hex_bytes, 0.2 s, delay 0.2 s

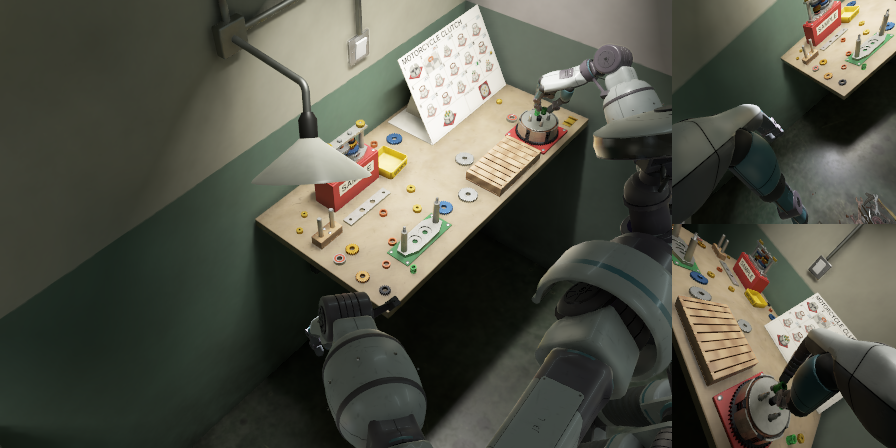R 564 1298 1664, -12 96 24, -96 -17 21, 3, tips 20 41 153, 24 74 155, 9 55 79. L -58 1194 724, 15 97 -20, 58 -25 -78, 119, tips 22 14 152, 30 -130 154, 6 -130 154. Base. Camera 1428, -5 73 68, 100 6 0

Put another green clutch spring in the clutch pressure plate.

81E7F387C80C7EE7FAFFF800800800800800800800800800800800800800800800000800800800800800800800800800800800800
